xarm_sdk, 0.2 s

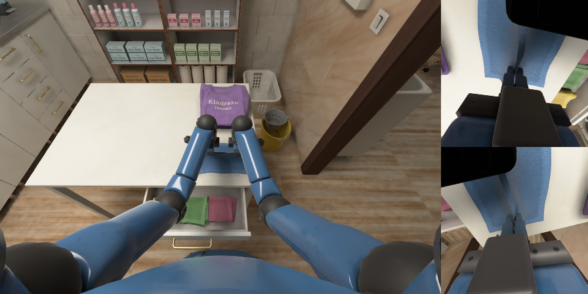R 586 -83 857, 9 -1 -100, 99 -5 9, 8. L 593 49 855, 9 0 -100, -99 6 -9, 8. Base. Head 0 55. Camera 102 0 1598, 57 0 -82, 0 -100 0
right.set_servo_cartesian([585.9, -82.6, 856.9, 174.6, 0.1, 87.0])
right.set_gripper_position(72)
left.set_servo_cartesian([592.7, 48.8, 854.9, -174.6, 0.1, -93.3])
left.set_gripper_position(76)
base.move(0.0, 0.0, 0.0)
head.move(-0.1, 55.0)

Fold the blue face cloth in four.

right.set_servo_cartesian([588.2, -82.5, 875.9, 171.0, 0.4, 87.0])
right.set_gripper_position(71)
left.set_servo_cartesian([595.5, 49.2, 875.0, -171.4, 0.2, -92.8])
left.set_gripper_position(72)
